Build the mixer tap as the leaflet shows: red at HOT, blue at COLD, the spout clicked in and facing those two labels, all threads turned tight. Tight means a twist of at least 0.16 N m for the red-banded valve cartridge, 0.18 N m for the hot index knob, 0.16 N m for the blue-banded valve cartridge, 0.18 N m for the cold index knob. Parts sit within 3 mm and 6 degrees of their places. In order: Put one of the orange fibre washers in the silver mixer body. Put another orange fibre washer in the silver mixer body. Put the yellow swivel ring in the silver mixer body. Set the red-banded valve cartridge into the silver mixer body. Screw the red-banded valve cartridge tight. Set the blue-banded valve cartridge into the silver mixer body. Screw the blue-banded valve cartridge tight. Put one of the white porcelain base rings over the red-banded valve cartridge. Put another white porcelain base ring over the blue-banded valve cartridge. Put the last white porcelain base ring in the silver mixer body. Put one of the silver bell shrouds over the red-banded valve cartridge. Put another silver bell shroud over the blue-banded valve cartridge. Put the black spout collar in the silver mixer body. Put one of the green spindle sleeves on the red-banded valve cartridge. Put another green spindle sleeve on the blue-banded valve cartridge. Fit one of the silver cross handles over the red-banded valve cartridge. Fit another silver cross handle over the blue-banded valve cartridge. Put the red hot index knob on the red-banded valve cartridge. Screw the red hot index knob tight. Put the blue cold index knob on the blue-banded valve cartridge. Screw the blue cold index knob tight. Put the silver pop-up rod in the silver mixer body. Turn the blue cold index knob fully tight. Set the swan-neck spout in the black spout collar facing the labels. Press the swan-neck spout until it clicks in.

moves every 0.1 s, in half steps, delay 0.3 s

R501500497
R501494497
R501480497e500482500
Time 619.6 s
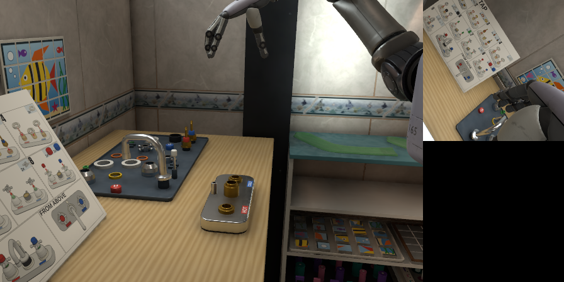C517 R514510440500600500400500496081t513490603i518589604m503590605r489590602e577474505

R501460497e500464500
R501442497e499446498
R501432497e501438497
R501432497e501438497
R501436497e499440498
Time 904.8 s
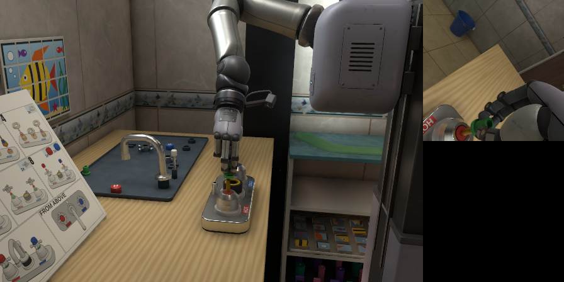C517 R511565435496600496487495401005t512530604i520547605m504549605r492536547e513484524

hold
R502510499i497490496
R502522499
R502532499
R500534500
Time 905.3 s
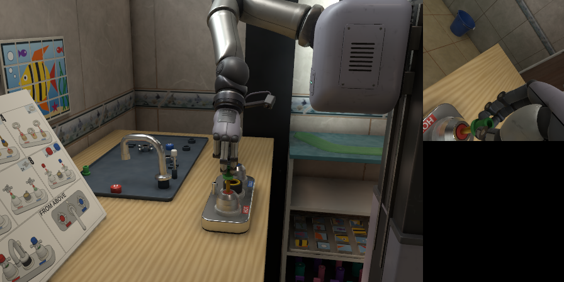C517 R511566435496600496487495401005t512530604i520547605m504549605r492536547e513484523

R500530500501500502500
R499524498
R499518498
R500512500
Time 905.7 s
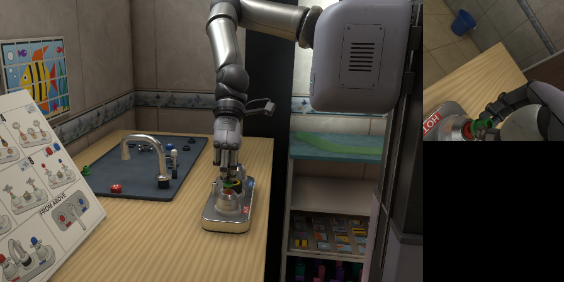C517 R511570435496600496487495401006t512530604i519547605m504549605r492536547e512488524

hold
hold
hold
Rt502512496i499492497m501493497
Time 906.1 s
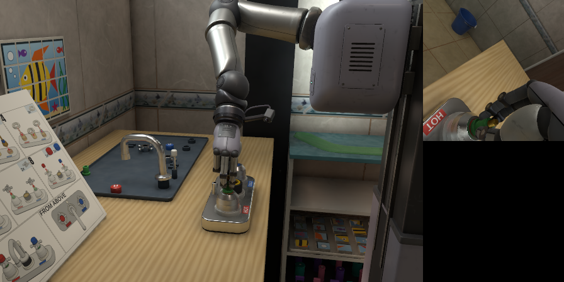C517 R511573435495600496487496401006t512530604i519547605m504549605r492536547e511492523

Rt501504499i500497499m500498499
Rt500499500i500501500m500501500
Rt500498500i499502500m499502500
Rt500497500i499503500m500503500
Rt500496500i500504500m500504500
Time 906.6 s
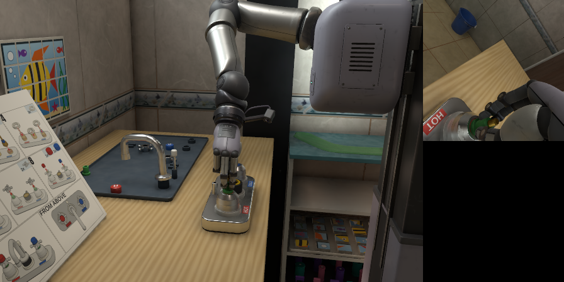C517 R511573435495600496487496401006t512529604i520547605m505549605r492536547e511492524

R501500497t500495500i500508500m500506500r500499504
R501500497t501496500m501504500r500498505
Ri500504500r500498505
Ri501500500r500499504
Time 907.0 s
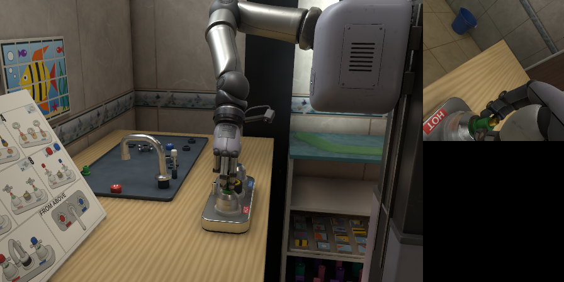C517 R511573435495600496487496401013t512526604i519551606m504553605r492536547e511492524

Rr500500503
hold
hold
Rr500500501
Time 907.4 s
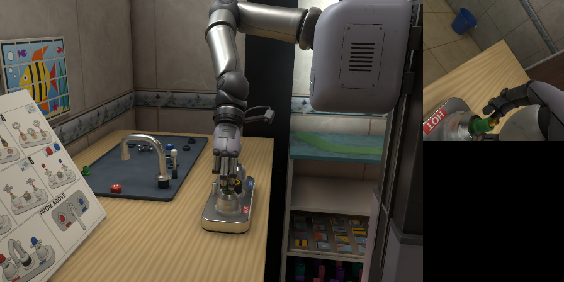C517 R511573435495600496487496401022t513523604i520557606m505557605r492533553e511492524

R502494499
R502472499e505476502
R498444501500502500500e514448504
R481418512500514500500e526426516
R459408526500528500500e537420528
R433416544501540497500e546428539
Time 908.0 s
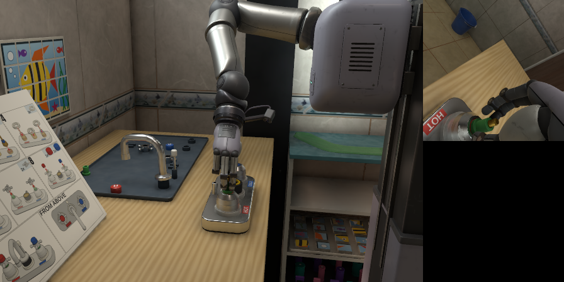C517 R511573435495600496487496401022t513522604i520556606m505557605r492534555e511491524

R413432557501546497500e545446542
R398452567501548497500e540464542
R391466571502548499500e533478537
R387476573502550499500e525488530
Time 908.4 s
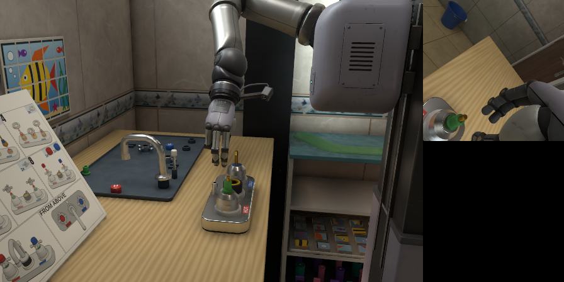C517 R506560438495600497475496403022t513522604i520556606m505557605r492534556e516480527

R385482574502550499500e518496526
R386488576501550497500
R386492576499548498500
R386496576499548498500
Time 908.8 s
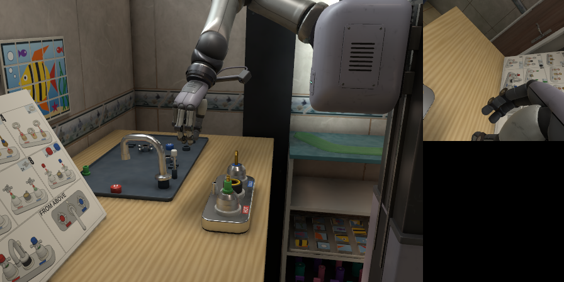C517 R489553449496600499451497413022t513522604i520556606m505557605r492534556e522475533

R385498574500548500500
R385500574502550499500
R385502574502550499500
R386506576502550499500
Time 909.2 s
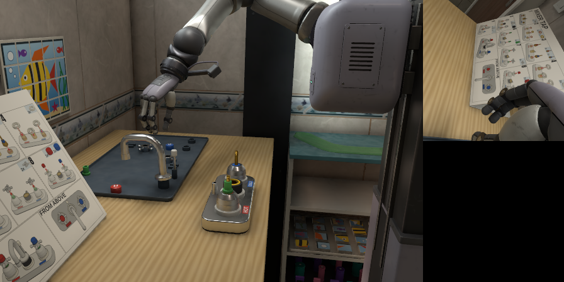C517 R471552461497600499430498429022t513522604i520556606m505557605r492534556e523476536

R387510573500548500500
R388518575500548500500
R389526572500548500500
R392536570500548500500
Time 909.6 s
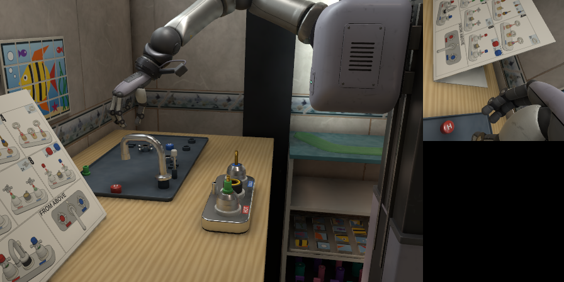C517 R453552473498600500413499450022t513522604i520556606m505557605r492534556e521478534

R398548567500550500500
R407566563500550500500
R418582555500548500500
R439592539500544500500
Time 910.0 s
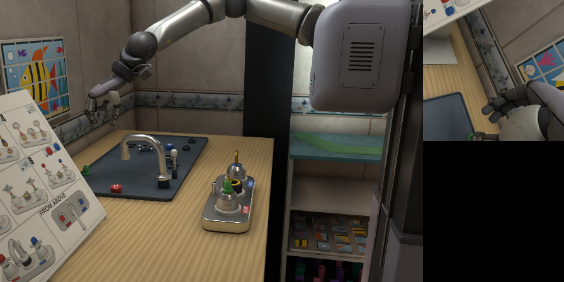C517 R435556485499600500403499475022t513522604i520556606m505557605r492534556e516484530

R458590524500538500500
R479580511500528500500
R491562505
R498540501501508502500
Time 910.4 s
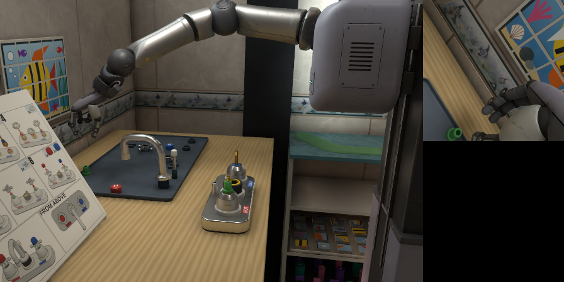C517 R421568495500600500400500501022t513522604i520556606m505557605r492534556e510496521

hold
hold
hold
hold
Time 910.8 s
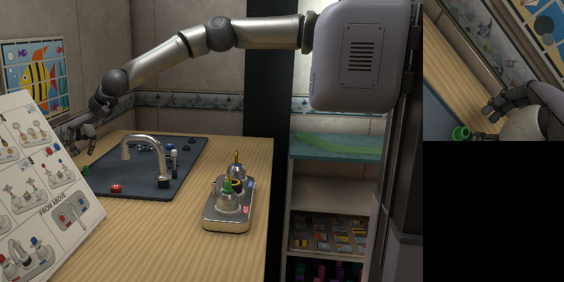C517 R418579497501600500401501513022t513522604i520556606m505557605r492534556e507505515

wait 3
R503496496
hold
hold
R504498498
hold
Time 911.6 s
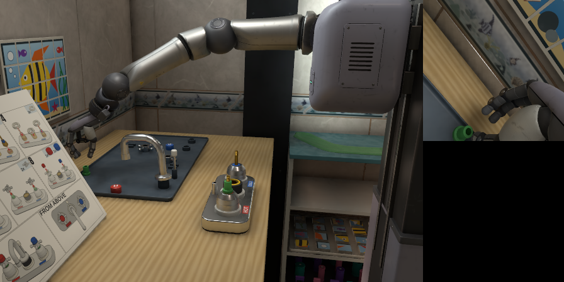C517 R418580497500600500401500514022t513522604i520556606m505557605r492534556e507505515

hold
R504514498
R504530495
R504540495
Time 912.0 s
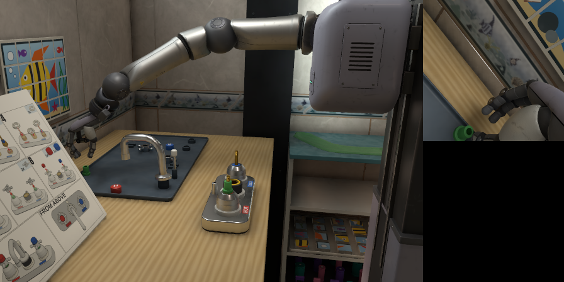C517 R419580496500600500401500514022t513522604i520556606m505557605r492534556e507505515

R503538496
R501530497
R502522499
R502514499
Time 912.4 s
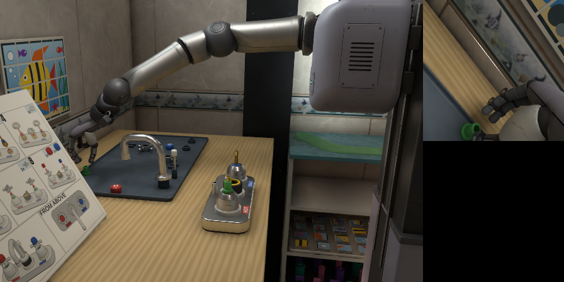C517 R419584496500600500401500514022t513522604i520556606m505557605r492534556e507507514

R502510499t500504500i500495500m500495500
Ri500494500
Rt500504500i500494500m500495500
Rt500504500i500493500m500494500
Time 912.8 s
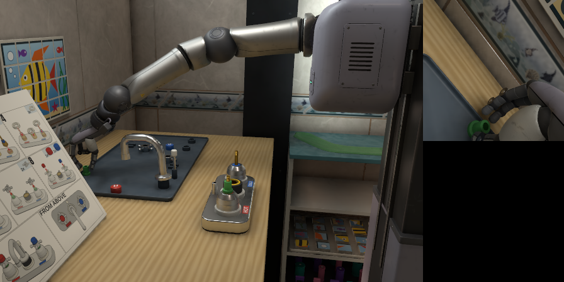C517 R419588496500600500401500514021t513522604i520556606m505556605r492534556e507511512

Rt500504500i500493500m500495500
Rt500502500i499493499
Rt500504499i499497499m500498499
Rt501511496i498496497m500495497r500500498
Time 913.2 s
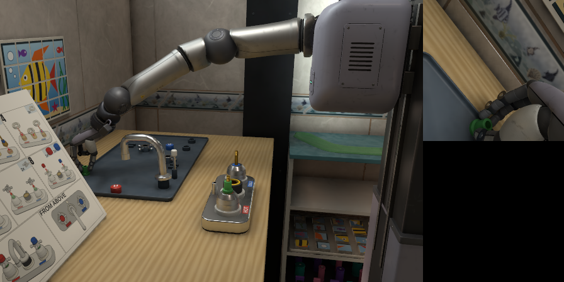C517 R419589496500600500401500514010t513527605i521548606m505550606r492534556e507512512

Rt501513496i499496498m500495497
Rt501512496i499495498r500500497
hold
R503490496i498494498r500500498
